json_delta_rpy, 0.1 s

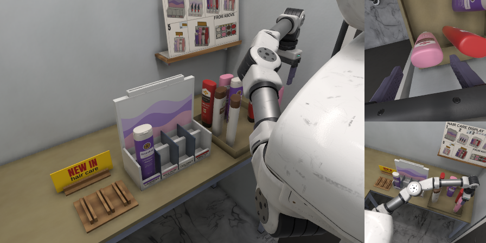R 538 -611 262, 0 -1 -100, 98 -20 0, 82. Base. Camera 181 352 701, 56 -61 -57, -74 -68 0

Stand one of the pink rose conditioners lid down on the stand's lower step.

{"arm": {"position": {"x": 0.8, "y": -0.4, "z": -4.9}, "rotation": {"roll": 0.0, "pitch": 0.0, "yaw": -0.4}}}
